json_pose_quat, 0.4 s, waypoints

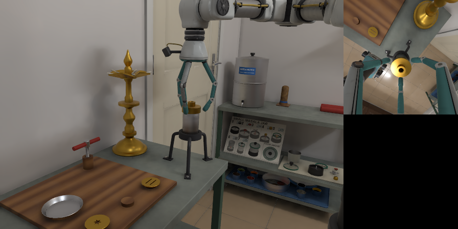R 472 -193 198, 0 0 -100, 11 -99 0, 71, tips 0 -42 199, 36 21 199, -36 21 199. Camera 78 528 400, 52 -81 -27, -84 -55 2
{"arm": {"position": [0.472, -0.193, 0.198], "rotation": [0.000, -0.998, -0.057, 0.001], "gripper": 0.071, "thumb": [0.000, -0.042, 0.199], "index": [0.036, 0.021, 0.199], "middle": [-0.036, 0.021, 0.199]}}

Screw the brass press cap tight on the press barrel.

{"arm": {"rotation": [0.001, -0.840, -0.542, 0.002], "thumb": [0.000, -0.042, 0.200], "middle": [-0.036, 0.021, 0.200]}}
